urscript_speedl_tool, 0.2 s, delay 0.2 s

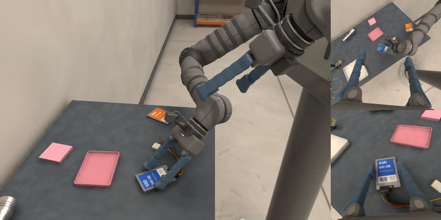R -42 603 579, -68 65 -35, -43 3 90, 68. L 120 299 532, -54 77 33, 74 24 63, 123. Camera 627, -1 55 83, 100 2 0

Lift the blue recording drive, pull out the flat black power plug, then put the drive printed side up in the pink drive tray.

speedl(in_tool([0.006, 0.010, 0.000, 0.69, 0.05, 0.10]), a=5) # right
rq_move(135) # right
speedl(in_tool([-0.076, -0.046, 0.027, 0.02, 0.15, 0.67]), a=5) # left
rq_move(115) # left
